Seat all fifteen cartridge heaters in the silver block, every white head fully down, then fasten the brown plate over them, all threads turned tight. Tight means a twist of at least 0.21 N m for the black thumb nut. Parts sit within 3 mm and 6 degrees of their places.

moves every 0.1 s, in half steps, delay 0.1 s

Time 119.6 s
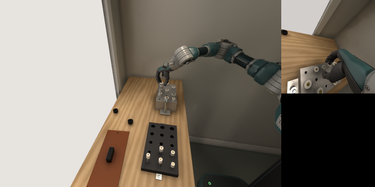C536 R528608420500600500438500579030t515524624i523570626m506570625r490541562l478539558e616566444

R490508391500490500500r500500502
R490512391500490500500r500500502
R488512391500490500500
R488512389500490500500r500499501
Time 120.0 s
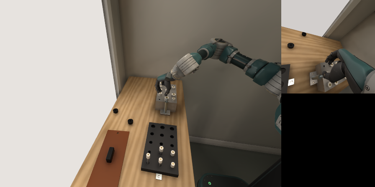C536 R525610397500600500433499574030t515524624i523570626m506570625r490541565l479539560e603563437

R490510389500490500500r500499501
R490510391498490501500e439490444
R488510391498490501500
R488510391500490500500
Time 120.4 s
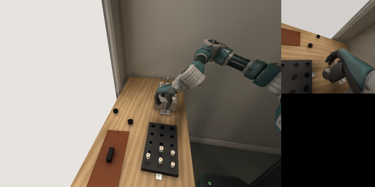C536 R522613373500600500428500569030t515524624i523570626m506570625r490540566l479539560e589561426

R488512391500490500500
R488510391500490500500
R488510391500492500500
R491514393500494500500
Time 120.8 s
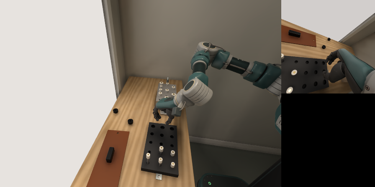C536 R519616347500600500423500563030t515524624i523570626m506570625r490540566l479539560e573561406

R490518399498494501500
R491524417499494502500
R493530440501494502500
R499530467500496500500
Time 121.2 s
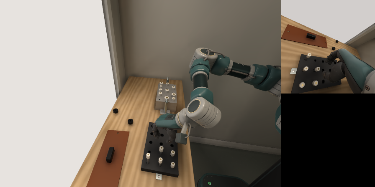C536 R516621329500600500420500560030t515524624i523570626m506570625r490540566l479539560e566564391

R501522489
R502512499
hold
hold
